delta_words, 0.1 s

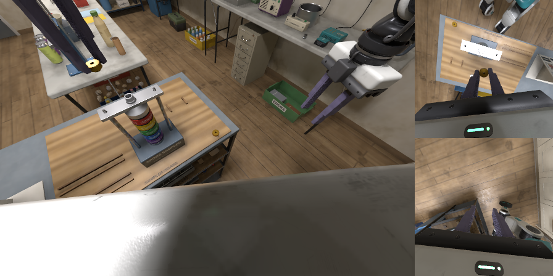R 317 324 275, 0 100 0, 18 0 -98, 50. L -232 161 269, 0 100 0, -49 0 -87, 27. Base. Head -6 60. Camera 485, 0 87 50, 100 0 0

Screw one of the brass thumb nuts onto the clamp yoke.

R right 0 tipaway 0 L right 2 up 21 near 40 tipnear 1 ccw 5 close 6 B500500500
